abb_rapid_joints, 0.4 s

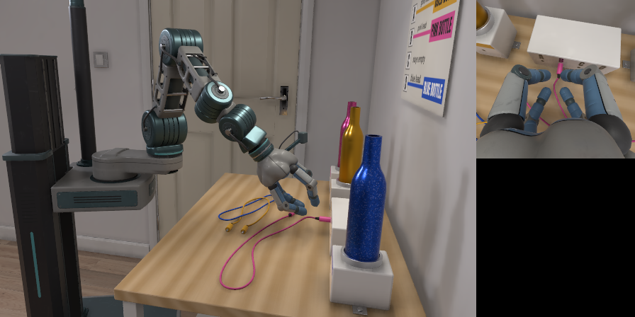R joints 14 49 21 116 -33 13 98, 582 -355 76, 65 -11 -75, -64 -61 -47, 32, tips 0 -26 157, 26 0 157, 0 25 157, -26 0 157. Torso joints 482. Base. Camera 298 -1216 409, 12 96 -24, 99 -12 2
MoveAbsJ [14.3,48.8,20.8,115.9,-33.2,13.1,97.8], vmax, fine, tool0;
g_MoveTo 32.1;
Set_thumb [0.0,-25.7,157.4];
Set_index [25.6,0.0,157.2];
Set_middle [0.0,25.4,157.0];
Set_ring [-26.2,0.0,157.5];
Set_torso [482.2];
Set_base [0.0,0.0,0.0];

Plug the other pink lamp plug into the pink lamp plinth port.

MoveAbsJ [26.6,41.6,29.1,103.7,-51.3,33.3,80.9], vmax, fine, tool0;
g_MoveTo 32.2;
Set_thumb [0.0,-25.2,156.9];
Set_index [26.1,0.0,157.4];
Set_middle [0.0,25.7,156.7];
Set_ring [-26.8,0.0,157.0];
